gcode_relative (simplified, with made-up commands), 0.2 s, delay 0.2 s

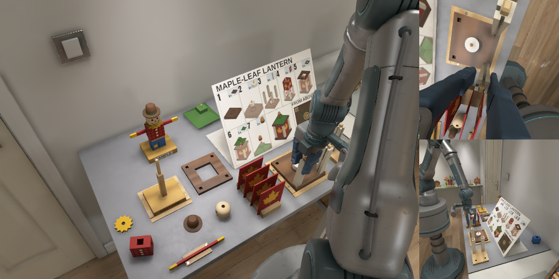R 316 -331 115, 0 0 -100, -99 12 0, 27. Base. Camera 39 240 852, 54 -41 -73, -61 -79 -1

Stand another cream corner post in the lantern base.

G91 G1 X-2.1 Y-12.0 Z34.5 A-0.1 B0.0 C-6.0 S30.3
